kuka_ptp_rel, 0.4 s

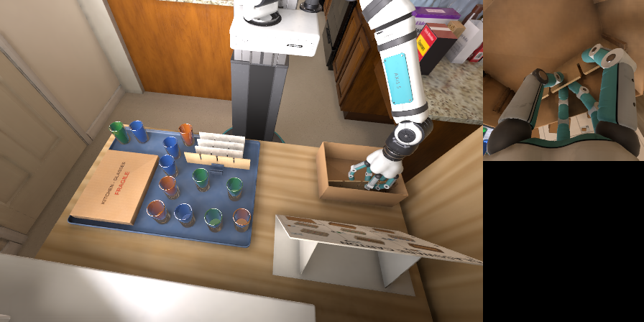R joints -45 66 71 -5 39 41, 545 460 867, 9 2 -100, 99 13 9, 15, tips 0 -13 146, 55 -18 147, 10 14 146, -10 14 146, -54 -18 147. Torso joints 806. Base. Camera 986 47 1552, -56 -6 -83, -14 99 2

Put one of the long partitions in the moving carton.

GRIP(0.0)
SET_thumb({thumb_x 0.0, thumb_y 5.8, thumb_z -1.7})
SET_middle({middle_x -3.3, middle_y -4.3, middle_z -2.6})
SET_ring({ring_x 3.3, ring_y -4.4, ring_z -1.7})
